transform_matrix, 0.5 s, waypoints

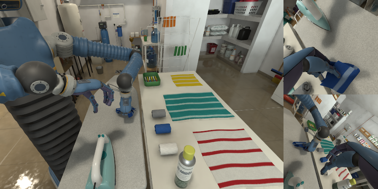R 601 99 1181, 2 24 -97, 9 97 24, 37, tips 15 16 144, 23 67 142, 6 68 142, -10 68 138. L 480 314 943, -43 35 -84, -59 59 55, 3, tips 17 -22 145, 15 -43 143, 7 -37 67, -9 -36 58. Camera 1014 -113 1514, -55 62 -55, 76 65 -3
right matrix: -0.996 0.088 0.024 0.601 0.091 0.966 0.242 0.099 -0.002 0.243 -0.970 1.181; gripper: 0.037; thumb: 0.015 0.016 0.144; index: 0.023 0.067 0.142; middle: 0.006 0.068 0.142; ring: -0.010 0.068 0.138
left matrix: -0.684 -0.593 -0.425 0.480 -0.728 0.590 0.348 0.314 0.045 0.547 -0.836 0.943; gripper: 0.003; thumb: 0.017 -0.022 0.145; index: 0.015 -0.043 0.143; middle: 0.007 -0.037 0.067; ring: -0.009 -0.036 0.058

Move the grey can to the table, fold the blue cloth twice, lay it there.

right matrix: -0.996 0.087 0.024 0.601 0.091 0.966 0.242 0.099 -0.002 0.243 -0.970 1.181; thumb: 0.015 0.015 0.144; middle: 0.006 0.067 0.142; ring: -0.010 0.067 0.138
left matrix: -0.681 -0.563 -0.468 0.490 -0.731 0.555 0.397 0.277 0.037 0.612 -0.790 0.905; gripper: 0.000; thumb: 0.015 -0.030 0.145; index: 0.017 -0.033 0.138; middle: 0.007 -0.037 0.066
